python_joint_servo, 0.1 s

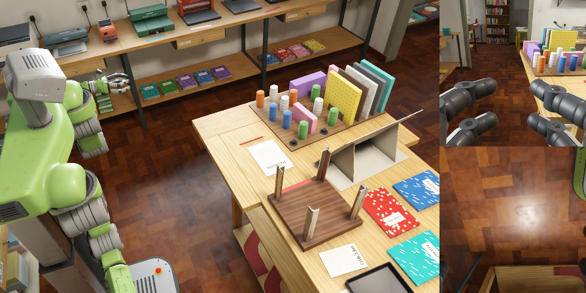R joints 80 -52 64 82 147 104 -23, 127 -474 806, 3 -13 -99, 0 99 -13, 126, tips 18 -74 147, 18 74 147, -18 74 147, -18 -74 147. L joints 99 20 66 1 124 -118 37, 245 733 1120, 99 5 -10, 5 -100 0, 30, tips 18 23 147, 18 -23 147, -18 -23 147, -18 23 147. Torso joints 745. Base. Camera 315 -820 2070, 18 69 -70, 95 -30 -6
right.servo_j([1.402, -0.902, 1.114, 1.428, 2.574, 1.816, -0.403])
right.gripper.move(0.126)
right.move_thumb(0.018, -0.074, 0.147)
right.move_index(0.018, 0.074, 0.147)
right.move_middle(-0.018, 0.074, 0.147)
right.move_ring(-0.018, -0.074, 0.147)
left.servo_j([1.730, 0.345, 1.154, 0.025, 2.157, -2.062, 0.640])
left.gripper.move(0.030)
left.move_thumb(0.018, 0.023, 0.147)
left.move_index(0.018, -0.023, 0.147)
left.move_middle(-0.018, -0.023, 0.147)
left.move_ring(-0.018, 0.023, 0.147)
torso.move(0.745)
base.move(0.000, 0.000, 0.000)

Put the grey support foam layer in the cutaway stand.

right.servo_j([1.401, -0.902, 1.114, 1.428, 2.573, 1.815, -0.401])
left.servo_j([1.729, 0.344, 1.155, 0.026, 2.157, -2.061, 0.640])
base.move(0.002, 0.032, -0.043)
